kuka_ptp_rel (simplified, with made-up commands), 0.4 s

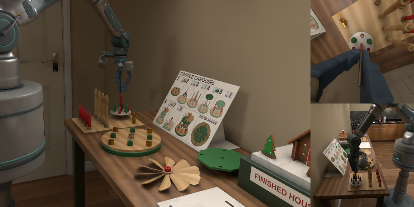R joints -16 54 82 0 44 -20, 651 179 142, 0 0 -100, -58 81 0, 7. Torso joints 375. Base. Camera -234 -1080 481, 64 72 -25, 75 -66 5

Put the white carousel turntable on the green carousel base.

PTP_REL {A1 -0.17, A2 -0.31, A3 0.59, A4 -0.02, A5 -0.69, A6 0.20}
GRIP(0.0)
